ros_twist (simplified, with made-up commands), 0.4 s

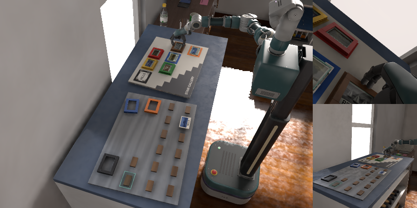R 600 -422 41, 1 0 -100, 100 -2 1, 53, tips 15 12 124, 23 80 125, 6 80 125, -10 40 66, -21 39 60. Base. Camera 263 1087 1144, 20 -63 -75, -95 -32 1

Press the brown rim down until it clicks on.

twist: {linear: {x: -0.002, y: 0.001, z: -0.021}, angular: {x: 0.00, y: -0.01, z: 0.00}}
gripper: {position: 0.053}
thumb: {thumb_x: 0.000, thumb_y: 0.003, thumb_z: 0.002}
index: {index_x: 0.002, index_y: 0.001, index_z: 0.002}
middle: {middle_x: 0.000, middle_y: 0.005, middle_z: 0.002}
ring: {ring_x: 0.000, ring_y: 0.000, ring_z: 0.000}
little: {little_x: 0.000, little_y: 0.000, little_z: 0.000}
cmd_vel: {linear: {x: 0.000, y: 0.000}, angular: {z: 0.000}}
